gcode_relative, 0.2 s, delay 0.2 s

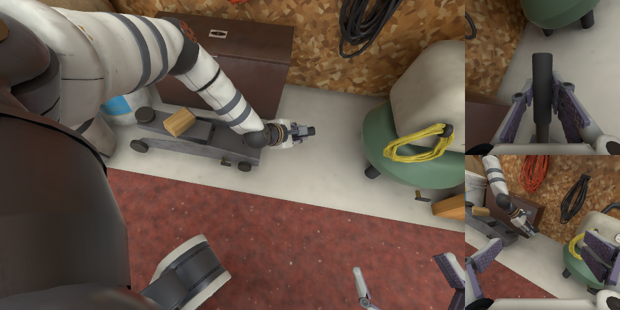R 454 -84 355, 45 89 -7, 85 -40 34, 120. L 611 270 182, 80 0 -59, -37 -78 -50, 26. Camera 210 54 768, 26 40 -88, 83 -55 0

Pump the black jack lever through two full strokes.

T2 G91 G1 X-13.5 Y13.7 Z20.6 A-6.0 B-5.7 C0.1 S0.0
